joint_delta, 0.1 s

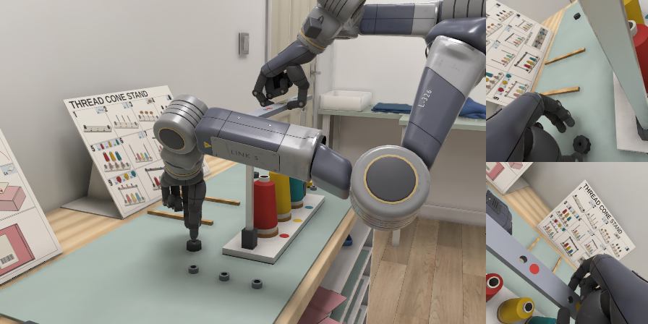R joints -12 92 -86 88 55 -106 88, 424 109 245, 0 -16 -99, 100 3 0, 13, tips 17 27 106, 17 66 108, 6 45 63, -10 43 56, -22 41 51. L joints 56 44 -55 72 67 -81 -60, 522 291 51, -1 0 -100, -55 83 0, 36, tips 15 -22 125, 24 -73 126, 6 -72 125, -10 -40 66, -22 -39 60. Torso joints 621. Base. Camera 117 961 372, 40 -88 -25, -91 -42 0

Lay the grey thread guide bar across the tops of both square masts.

R504507477505512522517487t501508497i501491496m500500500r500500500l500500500 L500498499497499503496499t500500500i500500500m500500500r500500500l500500500 T502 B500500500
